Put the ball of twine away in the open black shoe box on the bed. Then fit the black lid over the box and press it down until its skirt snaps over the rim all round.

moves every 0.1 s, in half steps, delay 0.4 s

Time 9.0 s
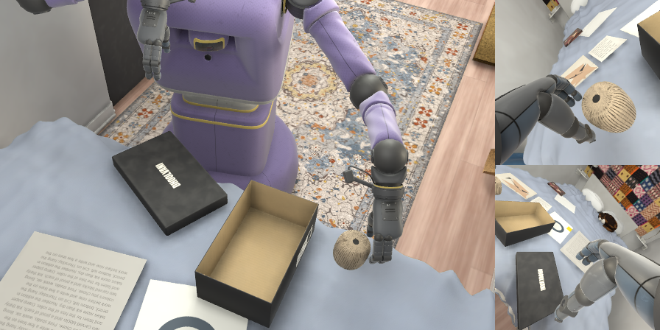C547 R452686506501600501480501402083t517489604i526592607m507592607e381656528 L568733414501600500499500600044t517491608i526431606m507431606e578708508

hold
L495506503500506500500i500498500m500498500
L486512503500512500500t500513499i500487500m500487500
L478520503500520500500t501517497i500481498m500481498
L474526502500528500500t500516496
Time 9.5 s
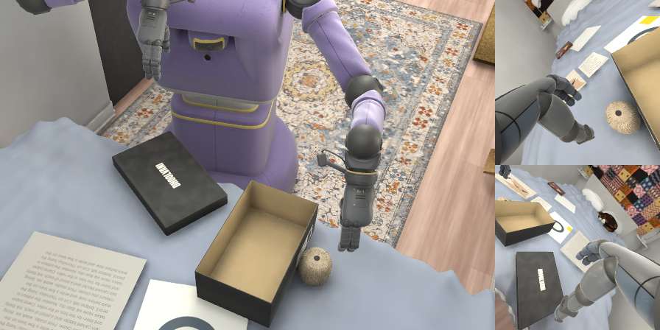C547 R452686506501600501480501402083t517489604i526592607m507592607e382656528 L554729415500600500506500600056t517495606i526424606m507424606e576709507

L472532503498532500500t500510496
L470536503498532500500i500496499m500496499
L472538503500526500500
L476542502500520500500
L482540502500512500500
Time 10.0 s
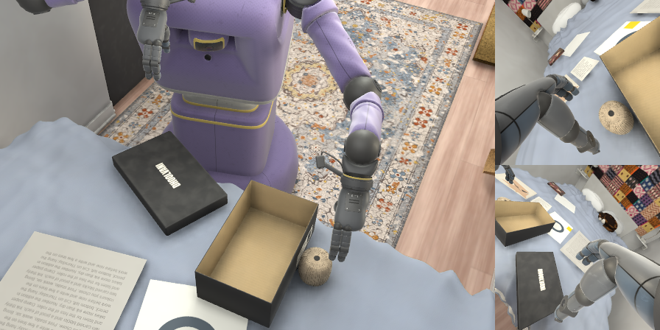C547 R452686506501600501480501402083t517489604i526592607m507592607e381656528 L549733415500600500524500597083t517512603i526406605m507406605e574710507

L488534503
L495520503
hold
hold
hold
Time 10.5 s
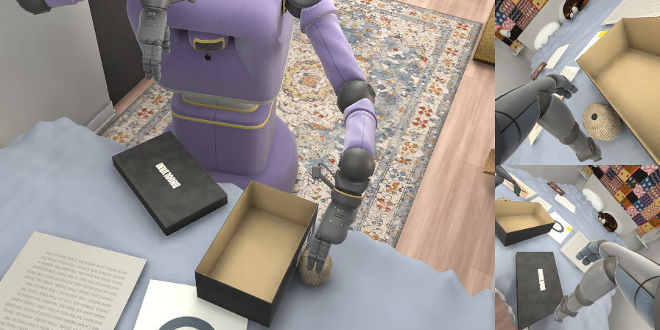C547 R452686506501600501480501402083t517489604i526592607m507592607e381656528 L543744415500600500542500591083t517516602i526404604m507404604e571713507

L499514502
L499530502
L499542502
L497544503
L497546503
